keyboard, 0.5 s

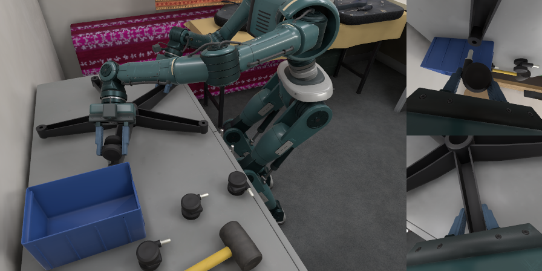R -160 612 977, -33 80 -50, -83 0 56, 35. L -234 525 539, 3 61 -79, 100 3 6, 52. Base. Camera 1436, 0 66 75, 100 0 0

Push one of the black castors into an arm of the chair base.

R> x35 L> d2 f18 s1 x10
